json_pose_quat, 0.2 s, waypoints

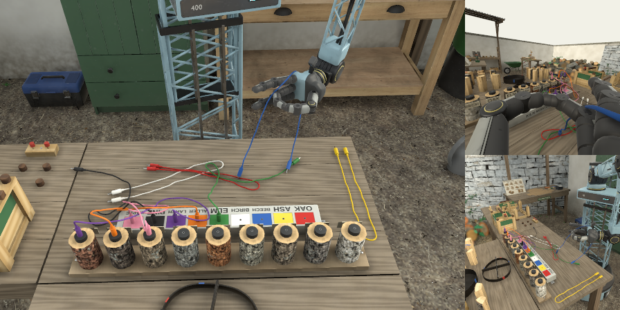R 555 107 1051, 61 -79 2, -79 -61 0, 0, tips 0 -9 157, 30 95 176, 0 7 160, -30 94 176. Camera 1418 -291 1751, -70 19 -69, 28 96 -1
{"arm": {"position": [0.555, 0.107, 1.051], "rotation": [0.316, 0.629, -0.308, 0.641], "gripper": 0.000, "thumb": [0.000, -0.009, 0.157], "index": [0.030, 0.095, 0.176], "middle": [0.000, 0.007, 0.160], "ring": [-0.030, 0.094, 0.176]}}

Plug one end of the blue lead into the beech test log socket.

{"arm": {"position": [0.556, 0.107, 1.050], "rotation": [0.315, 0.629, -0.309, 0.640], "thumb": [0.000, 0.011, 0.143], "middle": [0.000, -0.026, 0.133], "ring": [-0.030, 0.095, 0.177]}}
